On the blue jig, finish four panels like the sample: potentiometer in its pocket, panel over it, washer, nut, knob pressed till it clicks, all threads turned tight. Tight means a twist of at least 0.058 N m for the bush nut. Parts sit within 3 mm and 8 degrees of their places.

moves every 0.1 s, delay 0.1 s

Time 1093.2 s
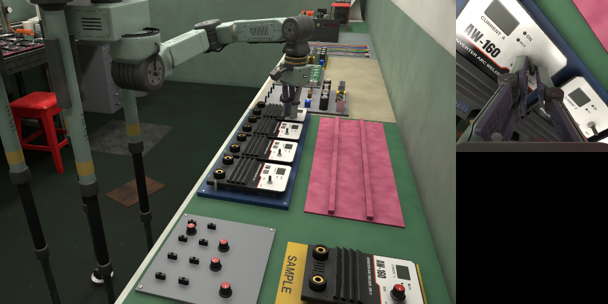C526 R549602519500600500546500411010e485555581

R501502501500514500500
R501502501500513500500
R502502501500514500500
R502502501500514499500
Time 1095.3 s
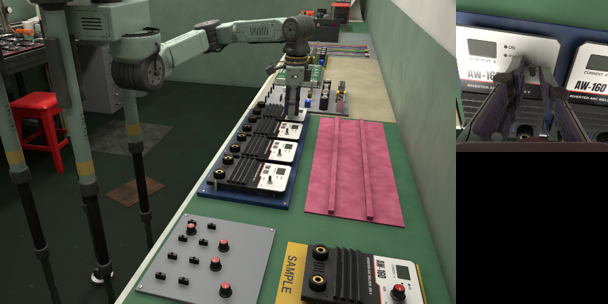C526 R549602520499600501484500401018e485555582

R500489499499501499500
R499479497499502499510e498482498
R494477488500505500500e502479495
R488481476501508500500e507484493
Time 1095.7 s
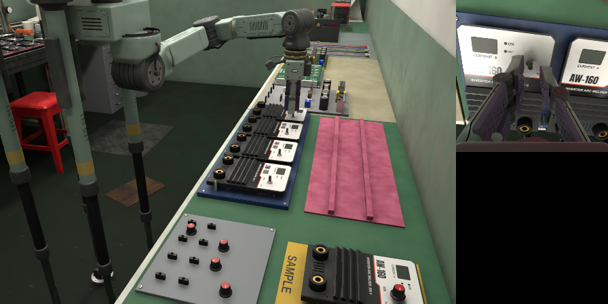C526 R548595518500600500481500402023e485550581

R482490462500511500500e513491490
R477496454500514500500e517495488
R475499450500516500500
R474500449500516501500
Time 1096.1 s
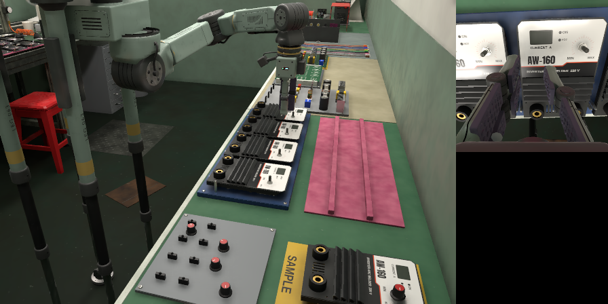C526 R539592501501600501462501407028e492547576

R474500449500516501500
R474500450499516500500
R474500449499516500500
R474501448499516501500
